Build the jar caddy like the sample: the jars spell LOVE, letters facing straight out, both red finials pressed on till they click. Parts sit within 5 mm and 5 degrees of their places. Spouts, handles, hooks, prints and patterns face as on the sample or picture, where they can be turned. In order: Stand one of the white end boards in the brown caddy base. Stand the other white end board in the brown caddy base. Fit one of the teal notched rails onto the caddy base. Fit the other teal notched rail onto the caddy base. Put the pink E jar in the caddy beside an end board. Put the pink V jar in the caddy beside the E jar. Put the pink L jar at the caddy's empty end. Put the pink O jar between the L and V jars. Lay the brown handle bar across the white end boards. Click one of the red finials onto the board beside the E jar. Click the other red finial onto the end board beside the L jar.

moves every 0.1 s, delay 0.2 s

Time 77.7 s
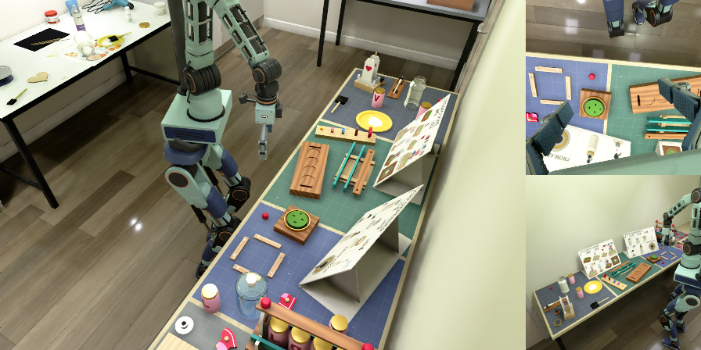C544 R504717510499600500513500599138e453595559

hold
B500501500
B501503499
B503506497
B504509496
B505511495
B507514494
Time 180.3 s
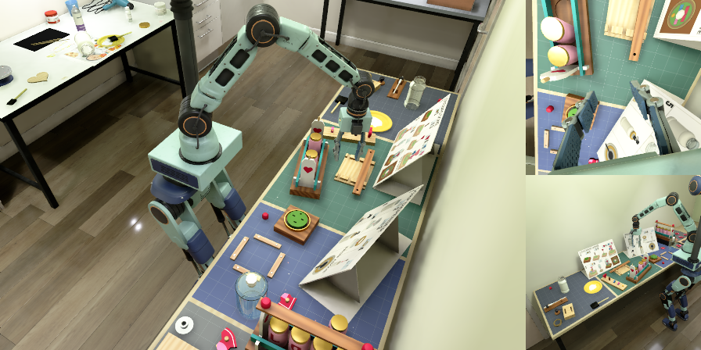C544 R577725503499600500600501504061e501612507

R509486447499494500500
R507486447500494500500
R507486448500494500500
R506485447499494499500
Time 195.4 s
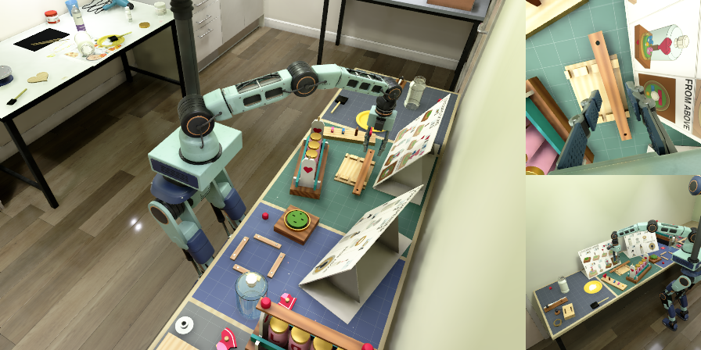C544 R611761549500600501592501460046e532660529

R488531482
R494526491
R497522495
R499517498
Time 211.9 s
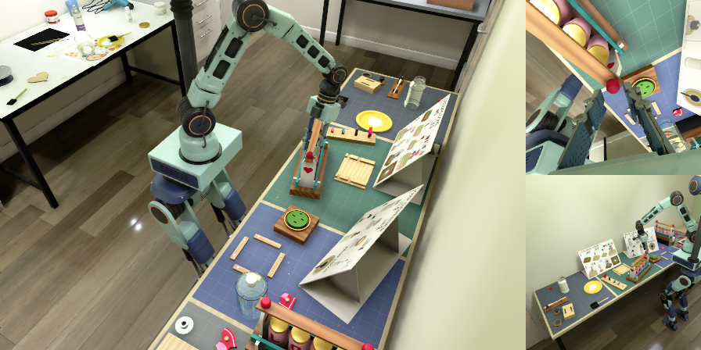C544 R545726521480595477572499431037e491607523

R500496500500500501500
hold
hold
hold
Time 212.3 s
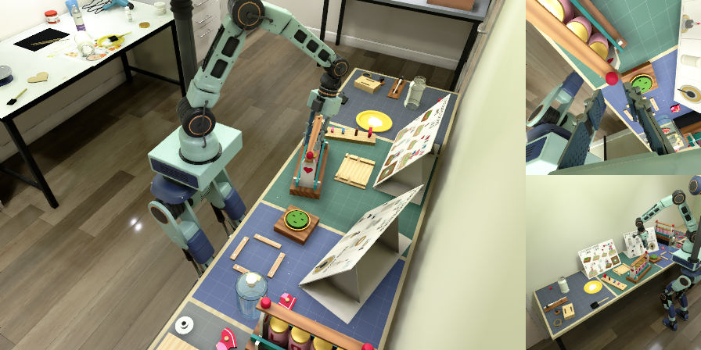C544 R545723521479595477572500431037e489606522

B500501500
B500502500
B500504500
B500506500
B500508500
B500509500
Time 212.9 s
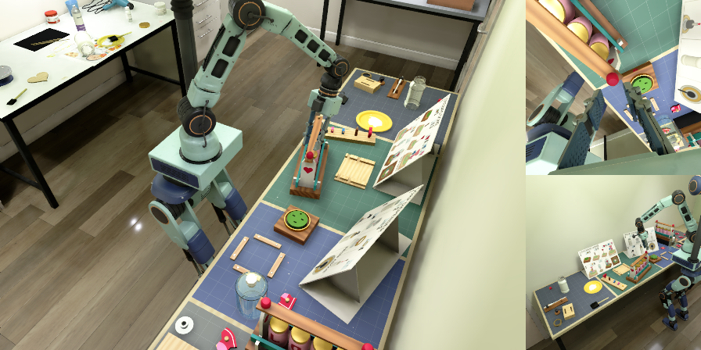C544 R546723522479595477572500431037e490606523

B500511500
B500513500
B500515500
B500516499
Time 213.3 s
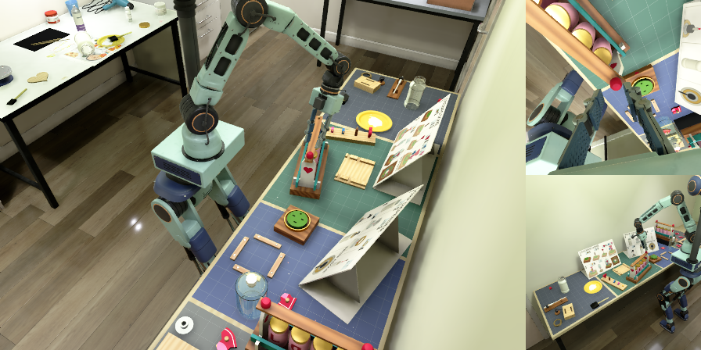C544 R548723526479595477572500431037e492606528

B500518499
B500519500
B500520500
B500522500
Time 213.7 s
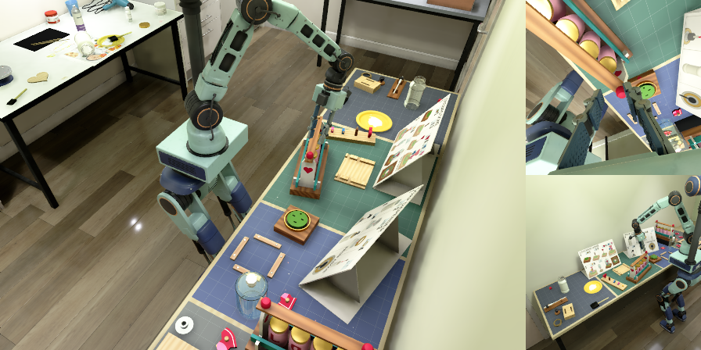C544 R551723532479595477572500431037e496606534

B500523500
B500525500
B500526499
B500528499
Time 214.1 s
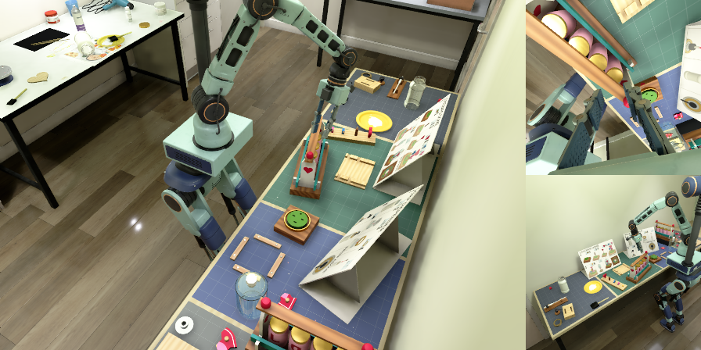C544 R556723541479595477572500431037e501606543

B500529500
B500530500
B500531500
B500532500
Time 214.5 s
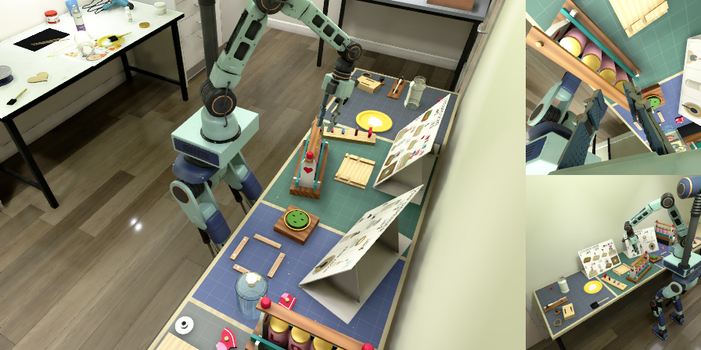C544 R562723551479595478572500431037e507606554

B501532499
B501534499
B500535500
B500536500
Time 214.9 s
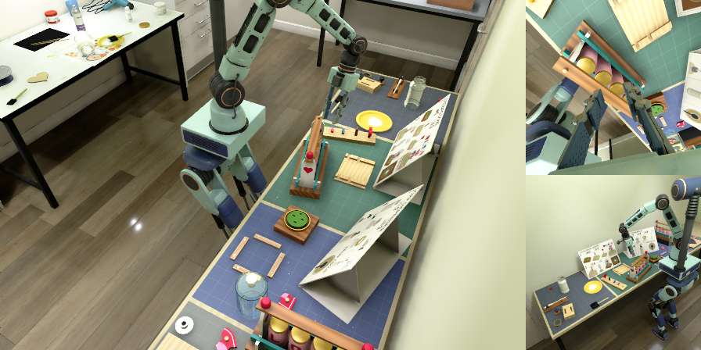C544 R569723563479595478572500431037e514606567

R500500500 B500537499
B500538499
B500538500
B500538500
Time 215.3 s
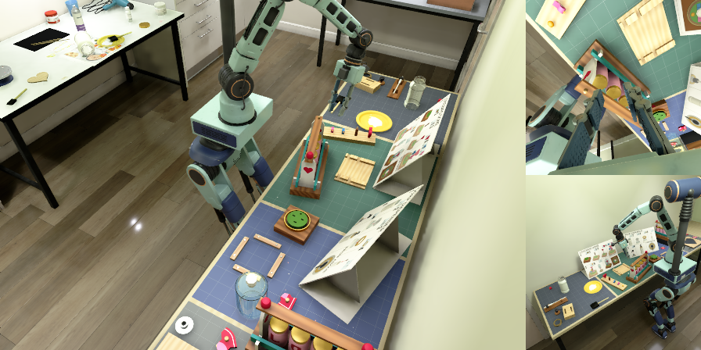C544 R577723577479595478572500431037e522606581

B500539500
B500540499
B500540499
B500540499
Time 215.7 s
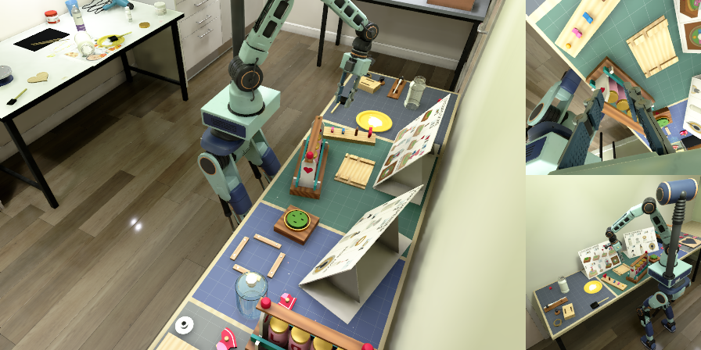C544 R585723592479595478572500431037e530606596

B500540500
B500541500
B500541500
B500541499
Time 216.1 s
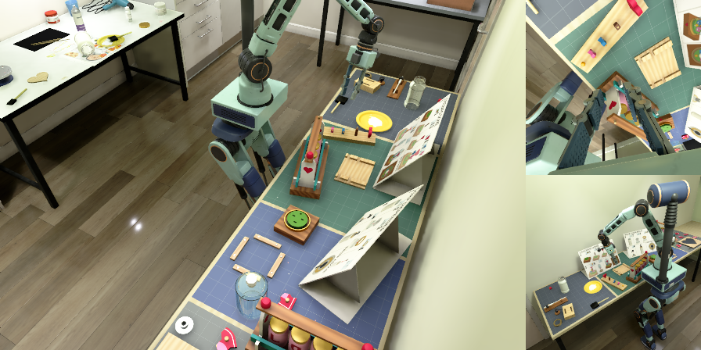C544 R594723607479595478572500430037e539606611

B500541499
B501541499
B501541500
B500540500
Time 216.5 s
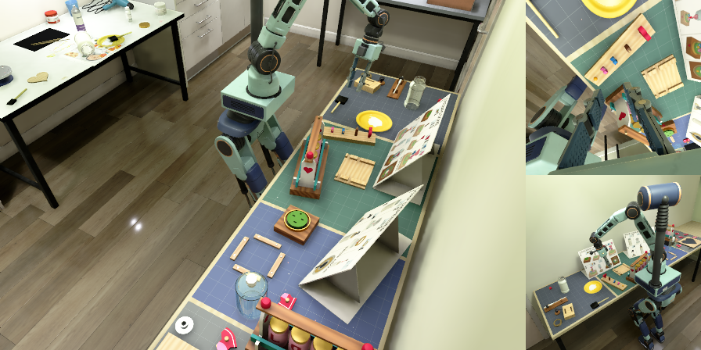C544 R602723623479595478572500430037e548606627

B500540500
B500540499
B500539499
B500538500
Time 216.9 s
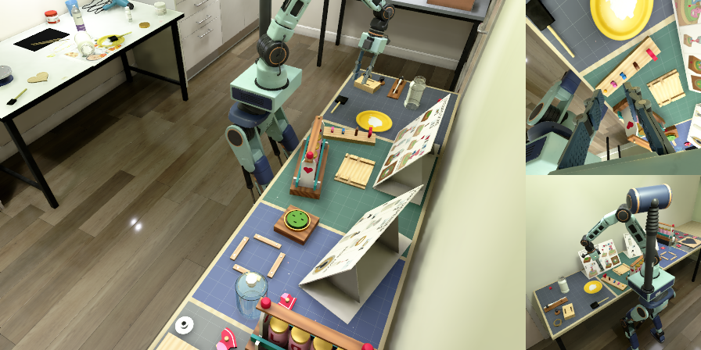C544 R611723638479595478572500430037e557606642

B500538500
B500537499
B500536499
B500535500
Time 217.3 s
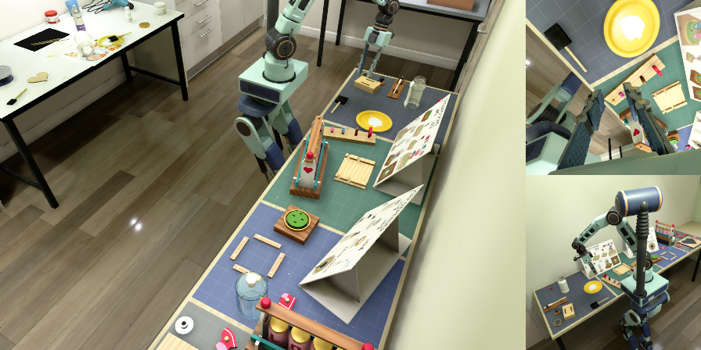C544 R619723652479595478571500430037e565606656

B500535500
B500533500
B500532500
B500531499
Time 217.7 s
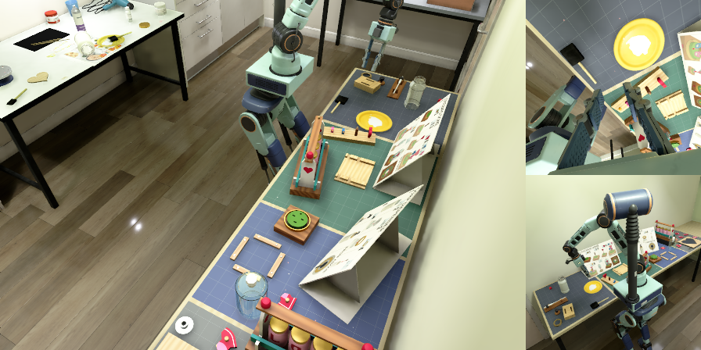C544 R627723666479595478571500430037e572606669

B500530499
B500528500
B500528500
B500527500
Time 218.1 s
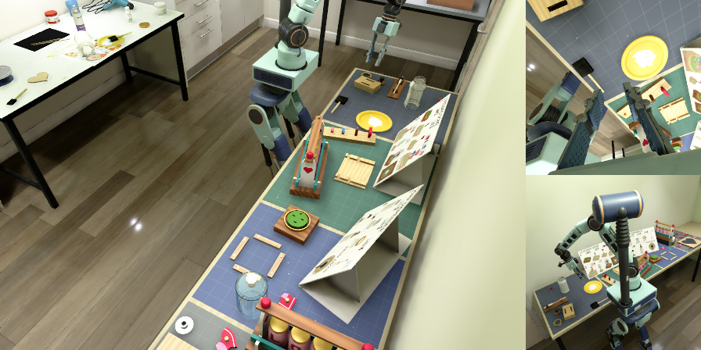C544 R634723677479595478571500430037e579606681

B500525500
B500523499
B501522499
B501521500
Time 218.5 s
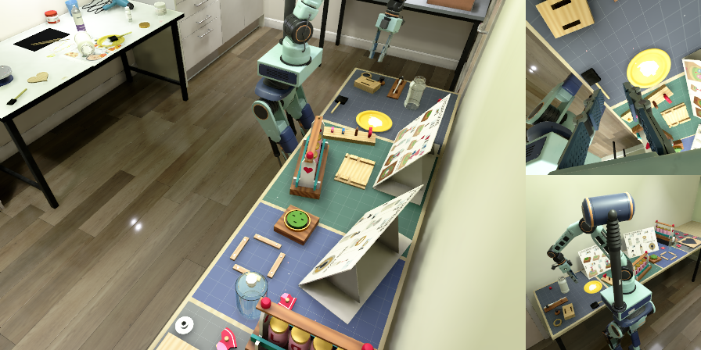C544 R639723687479595478571500430037e584606690

B500520500
B499518500
B500516500
B500514500
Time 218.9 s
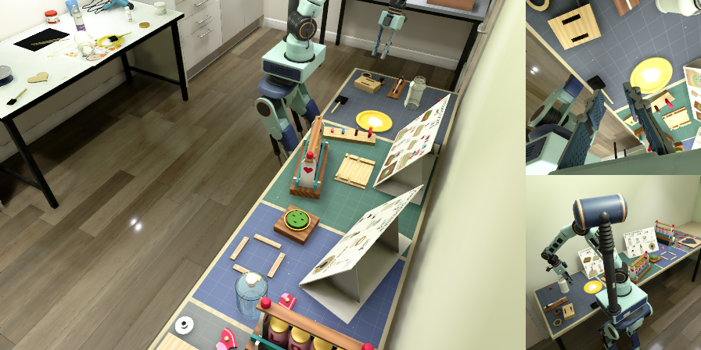C544 R644723695479595478571500430037e589606698

B500513500
B500512500
B500510500
B500508499
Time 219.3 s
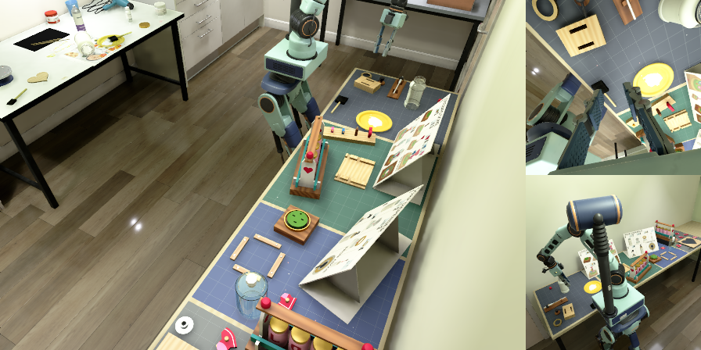C544 R647723700479595478571500430037e592606703

B500506500
B500504500
B500503500
hold
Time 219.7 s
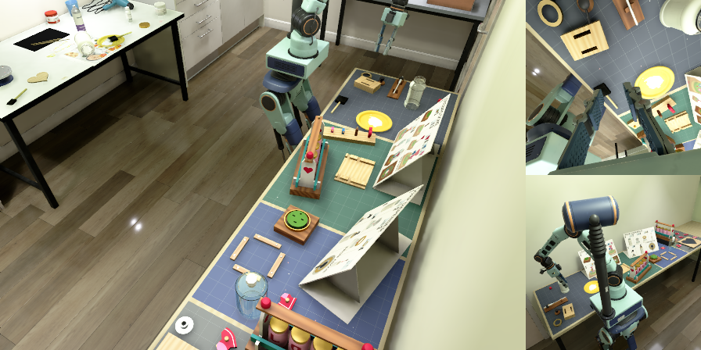C544 R648723703479595478571500430037e593606705

hold
hold
R514503496500491500500
R530505492500482500500
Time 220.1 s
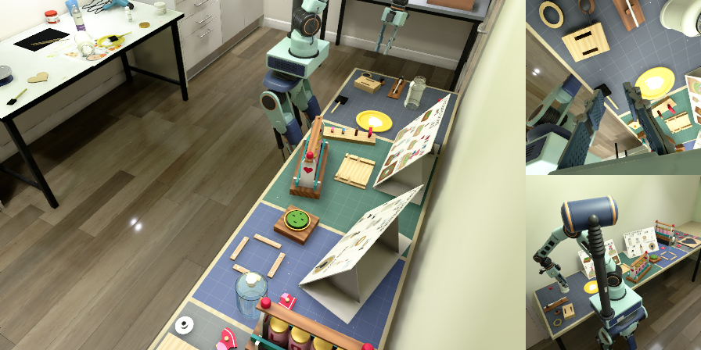C544 R649723703479595478571500430037e593606706

R542508489500475500500
R548509487500471500500
R551509486500469499500
R550509486500469499500
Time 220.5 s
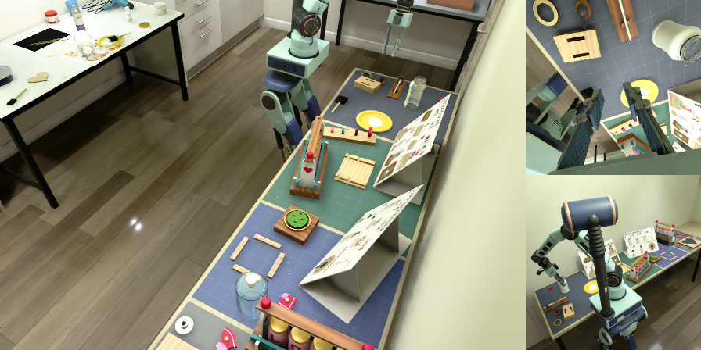C544 R662725700485595473588500453037e602612706

R550509486500469499500
R551509485500468499500
R552509486501468499500
R551509486501469499500
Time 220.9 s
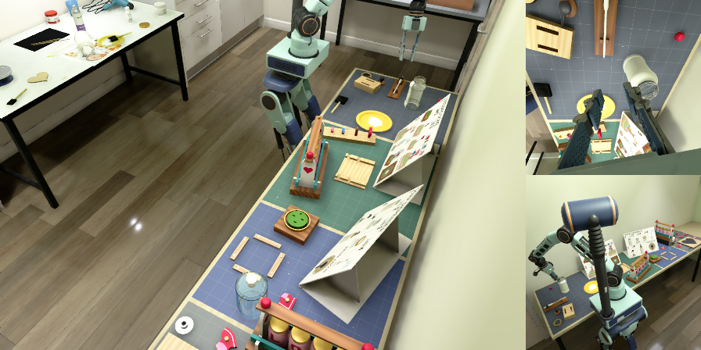C544 R687730693500595469600501504037e612619703

R550510486500469499500
R550512487500469499500
R546520488500472499500
R538529490500477499500
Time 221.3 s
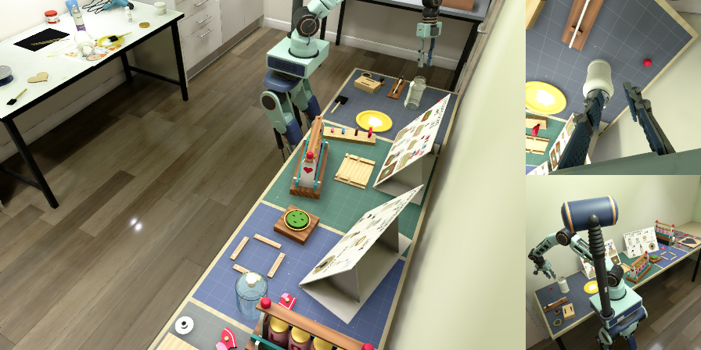C544 R706734687512595473590501544037e622628696

R532537492500480499500
R529542494501482499500
R528544494501483499500
R528544494500483499500
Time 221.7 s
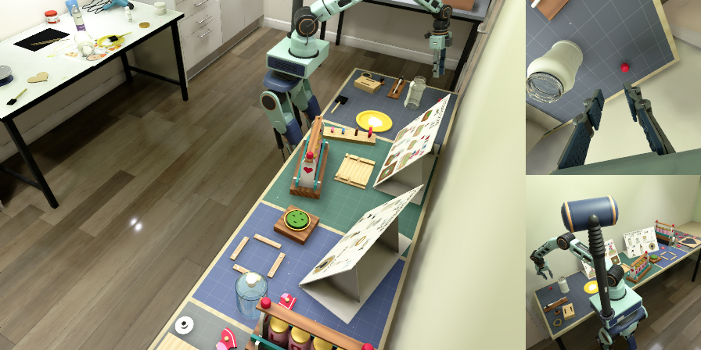C544 R722747683520596479570501571037e631643689

R523538496500486498500
R517528497500490498500
R509514499500494499500
R503504500
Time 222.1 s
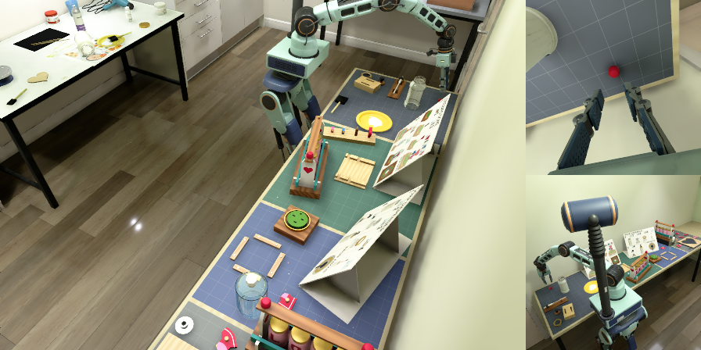C544 R733765681524596484553501585037e638660685

hold
hold
R496510503
R493519505501499500500
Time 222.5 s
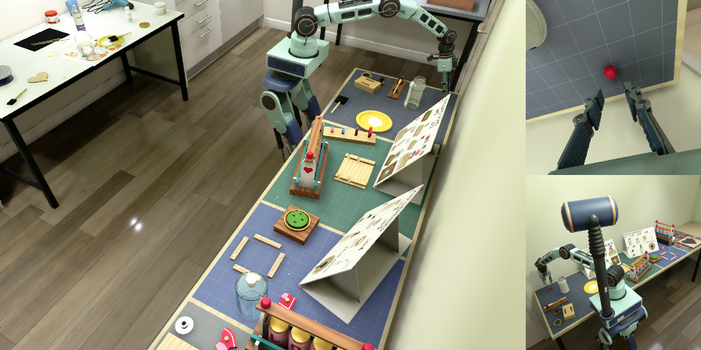C544 R735767680526596485550500587037e638661685

R494524504
R497523502
R499520501
R500515500
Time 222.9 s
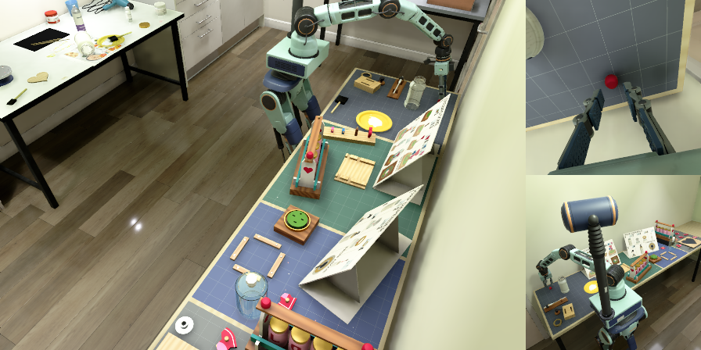C544 R733775682526596486549500587037e639665685

R500508500
hold
hold
hold
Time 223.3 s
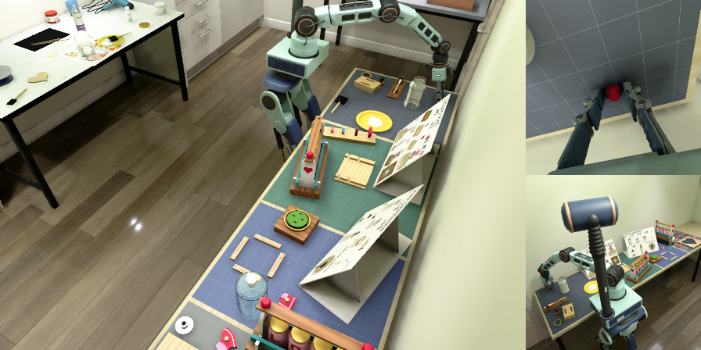C544 R732780682526596486549500587037e640668686

R500500500500500500463
hold
hold
hold
hold
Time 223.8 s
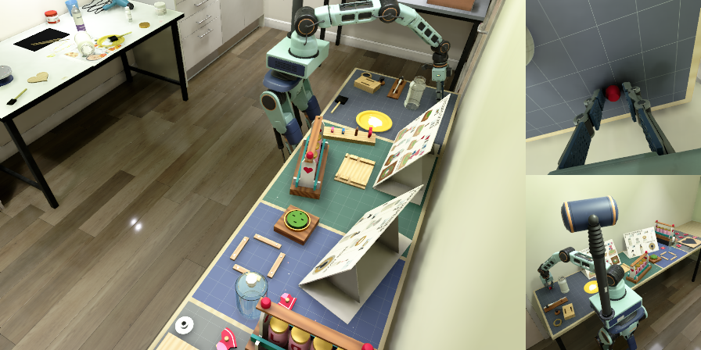C544 R732780682526596486549500587026e640668686

hold
hold
hold
R499490497e498492494
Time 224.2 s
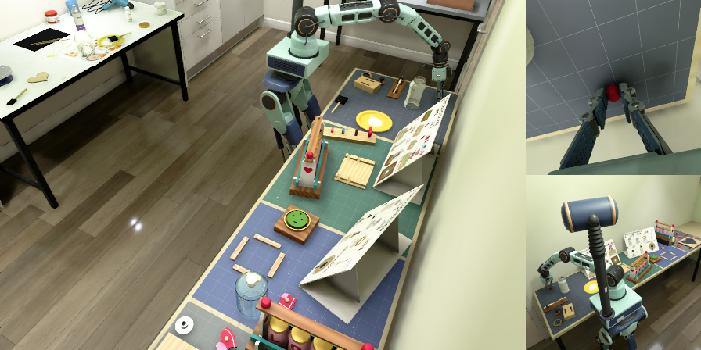C544 R732780682526596486549500587023e640668686

R496480493
R491469484500501500500
R486465477500502500500
R481462473500502501500
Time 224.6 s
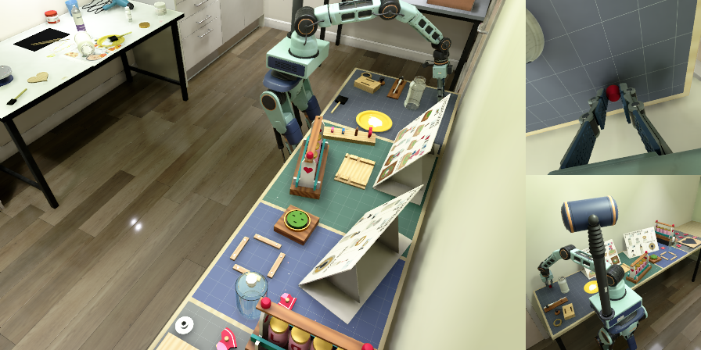C544 R731772679526595486549500587023e638659683

R478461470500503501500
R477461470500503501500
R476461471500503501500
R475461473500503501500
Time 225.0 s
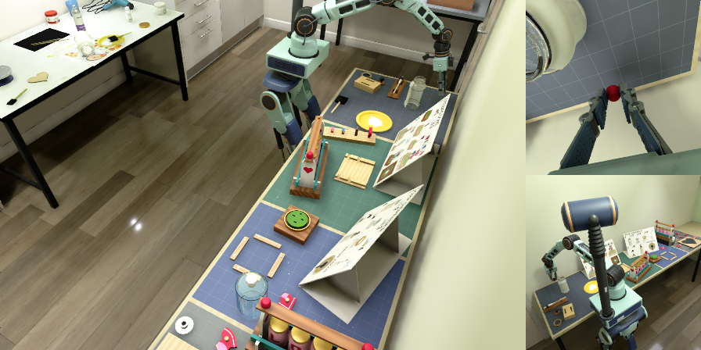C544 R722756666526595485552499585023e629642676

R473462474500503501500
R470468473500503501500
R465474472500503500500
R461485472500503500500
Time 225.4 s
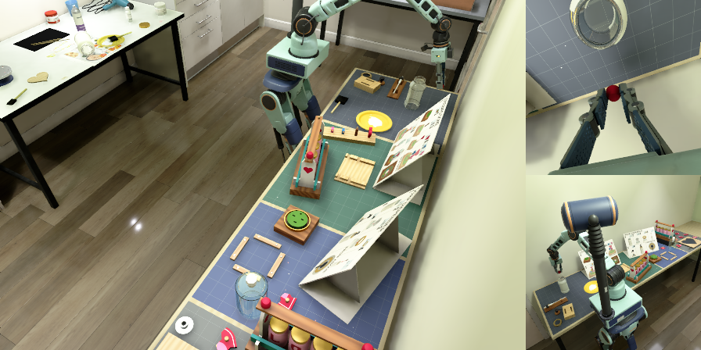C544 R709739655525595484556500583023e617627671

R456492472500504501500
R455496473500504501500
R454496472500504501500e472481490
R454497472500504501500e472483491
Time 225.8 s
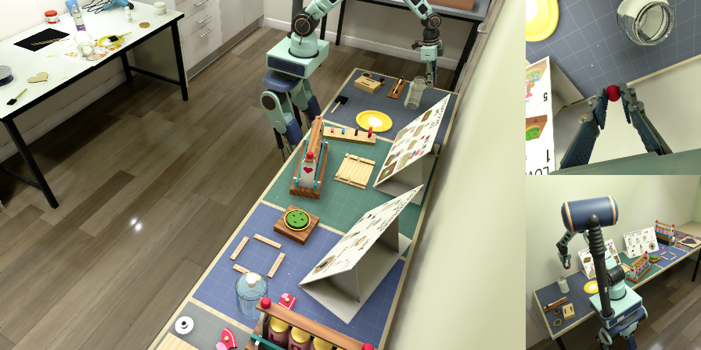C544 R691735643524595482560499580023e605615668

R453497473500504501500e472485494
R454497474500504501500e472486496
R453496473500505501500e472486496
R454497474500504501500
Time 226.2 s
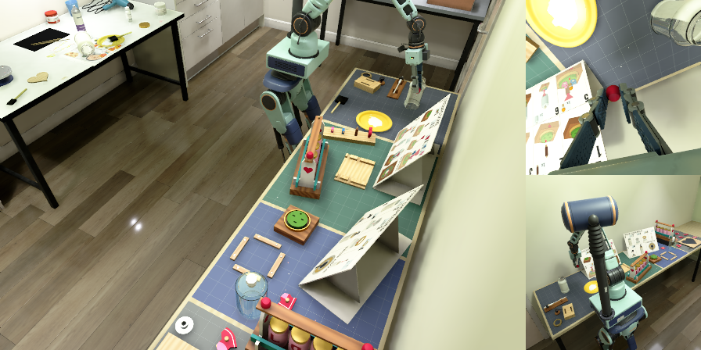C544 R670733631523595481565500576023e592608665

R453497474500504501500
R452497475500504500500
R453497475500504500500
R452496475500504501500
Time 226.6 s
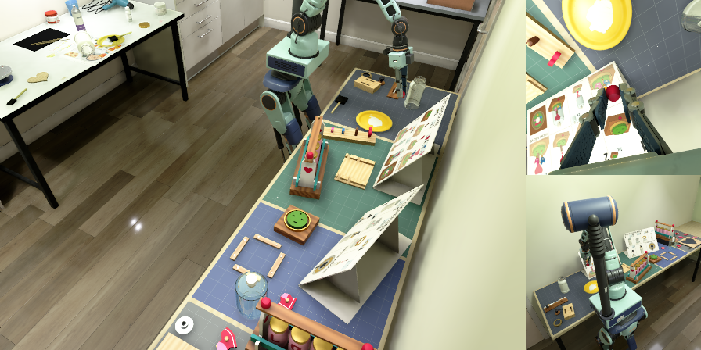C544 R650732620522595480569499572023e579603664

R452496475500504501500
R452497476500504501500
R452497476500504501500
R451496476500504501500
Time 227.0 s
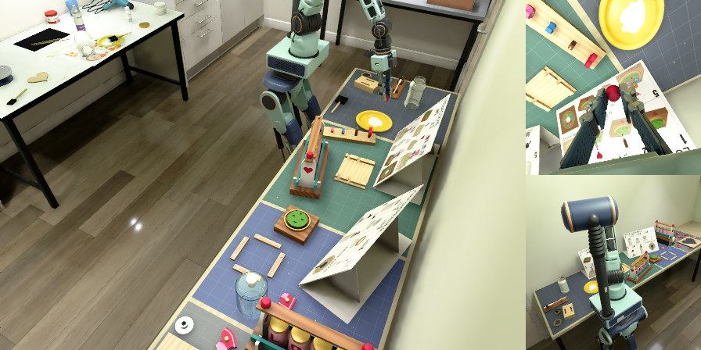C544 R629730609521595479574499568023e569600664

R451496476500504500500
R451497477500504500500
R451497477499504501500
R450497477499504501500
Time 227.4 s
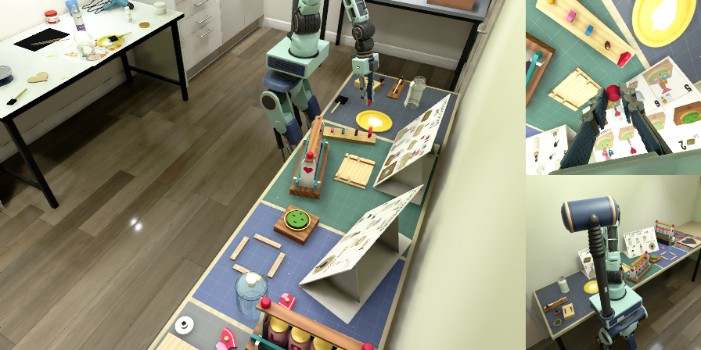C544 R607729599520595478577499563023e559598664

R450496477500504501500
R451496478500504501500
R450497478500504501500
R450497479500504500500
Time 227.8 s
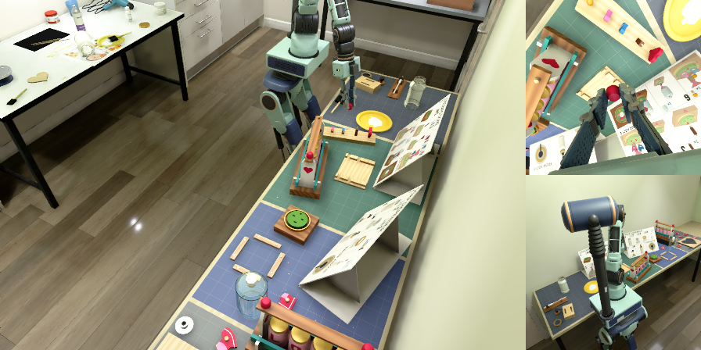C544 R586727589518596476581500559023e552598664

R451497479500504500500
R459497483500504501500
R468498487499503501500
R482499493
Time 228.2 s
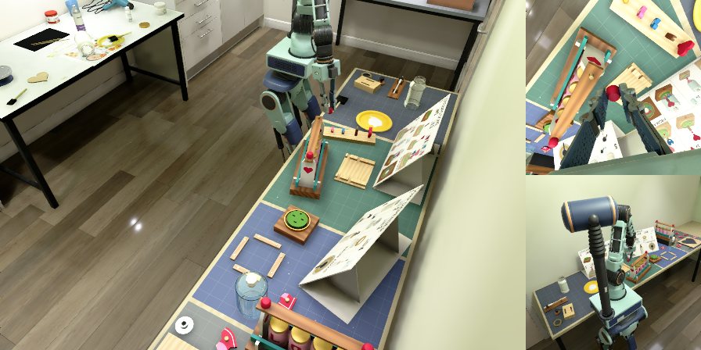C544 R566726581517596476584499554023e546599662

hold
hold
hold
R499505504501501500500
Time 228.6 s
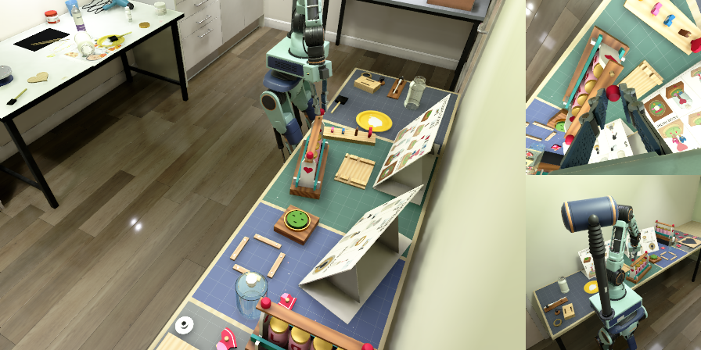C544 R561726579516595475585500553023e545599661

R498510508
R498512509
R498510507501500501500
R499506505
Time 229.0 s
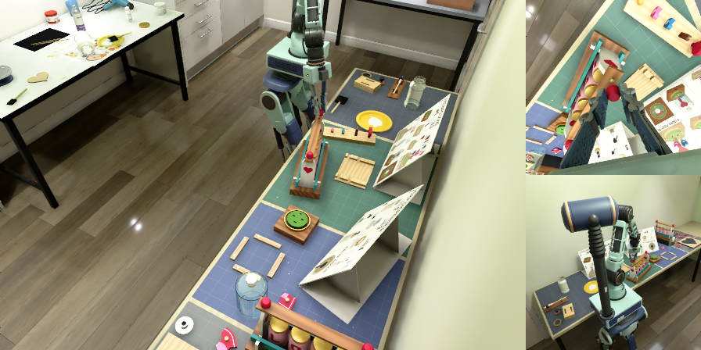C544 R560729582516596475585500552023e545600661

hold
hold
hold
hold
R500501499
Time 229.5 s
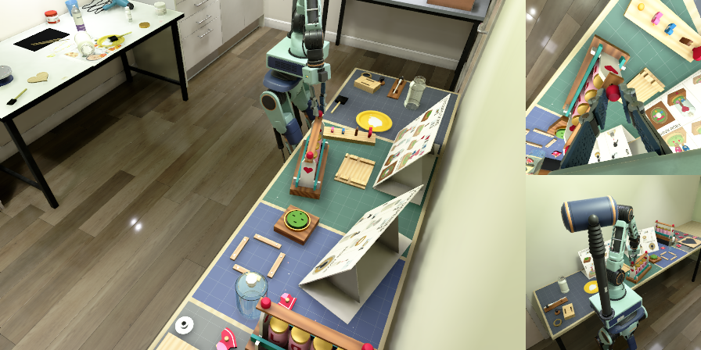C544 R560730583515596476585500552023e545600660

R500501499499500499500
R500502499
R499503500
R500505500
R500505500
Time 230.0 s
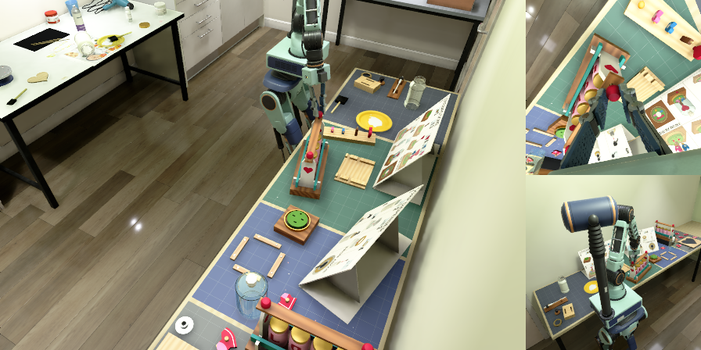C544 R560731583516596475585500552023e544600659

R500505500
R500504500
R500505500
R500505500
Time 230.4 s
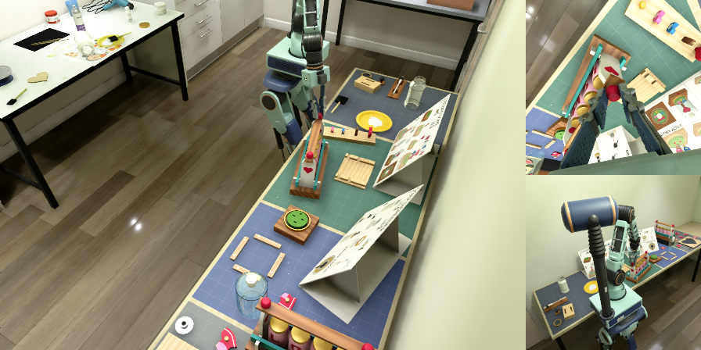C544 R560733583516596475585499552023e544601658

R500507501
R500508501
hold
hold
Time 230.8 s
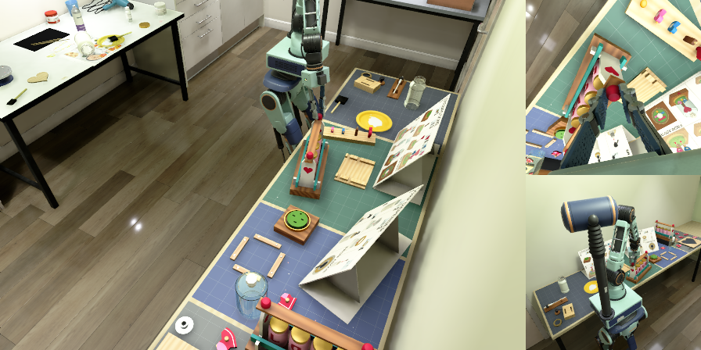C544 R560734582516595474585500552023e543601657

R500504501
R500502501501500501514
R500501501
R501500501501500500500
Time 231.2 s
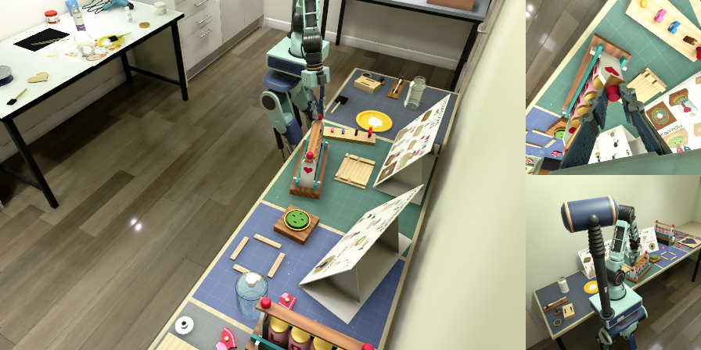C544 R560734583515596475585500552026e544601657

hold
hold
hold
R500486500
R499471502
